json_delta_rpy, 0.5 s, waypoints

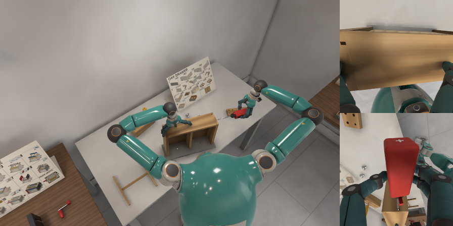R 438 -280 276, -3 24 -97, -98 -19 -1, 35, tips 0 -22 142, 12 30 148, -12 30 148. L 375 149 264, 4 -18 -98, 14 -97 18, 126, tips 0 92 134, 12 -91 135, -12 -90 135. Base. Camera -337 269 1403, 60 -7 -80, -13 -99 -2

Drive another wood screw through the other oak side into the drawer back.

{"right": {"position": {"x": -1.6, "y": 12.2, "z": 1.9}, "rotation": {"roll": 0.9, "pitch": 0.3, "yaw": -0.1}, "grip": 0.16, "thumb": {"thumb_x": 0.0, "thumb_y": 36.9, "thumb_z": -20.6}, "index": {"index_x": 0.0, "index_y": -40.3, "index_z": -17.8}, "middle": {"middle_x": 0.0, "middle_y": -40.4, "middle_z": -17.8}}, "left": {"position": {"x": 1.2, "y": -9.3, "z": -1.2}, "rotation": {"roll": -0.5, "pitch": -0.3, "yaw": -0.3}, "thumb": {"thumb_x": 0.0, "thumb_y": -0.5, "thumb_z": -0.5}, "index": {"index_x": 0.0, "index_y": 16.8, "index_z": 9.3}, "middle": {"middle_x": 0.0, "middle_y": 17.5, "middle_z": 10.0}}, "base": {"forward": 0.1, "left": 0.1, "turn_left": 0.0}}
